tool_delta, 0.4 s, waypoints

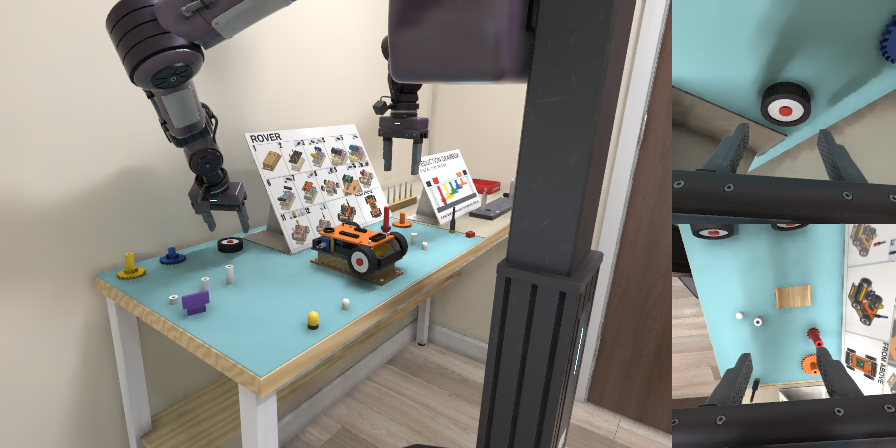R 160 180 1060, 0 100 0, -76 0 65, 66. L -248 305 978, 7 87 50, -99 0 14, 71. Base. Camera 364, 0 29 96, 100 -1 0

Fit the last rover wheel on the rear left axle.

R500500500500500500500 L521500535499500500496 B500500500
